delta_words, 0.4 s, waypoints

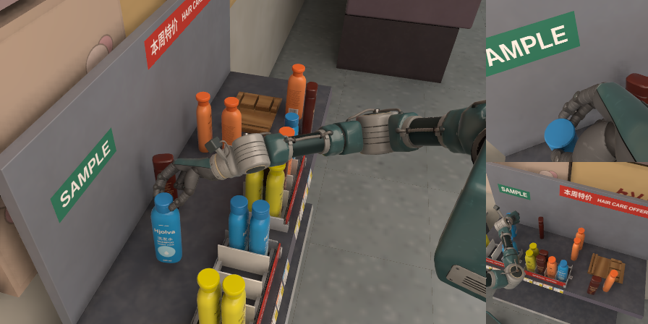R -165 727 709, -57 65 -49, -66 -2 75, 34, tips 14 23 124, 24 72 126, 6 72 125, -10 41 58, -21 40 53. Base. Camera 975, 1 65 76, 100 -1 0

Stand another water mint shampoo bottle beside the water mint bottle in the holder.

R right 29 up 18 near 19 tipaway 0 close 14t504522494i499488498m500490497r499501498l500501498 B500500500
